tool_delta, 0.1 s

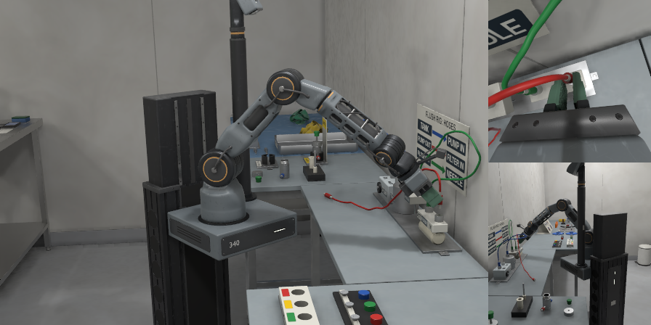R 513 525 1664, 67 74 -7, -11 0 -99, 14. Base. Camera 665, -1 23 97, 100 4 0

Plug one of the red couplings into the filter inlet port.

R492499509501500502486 B500500500
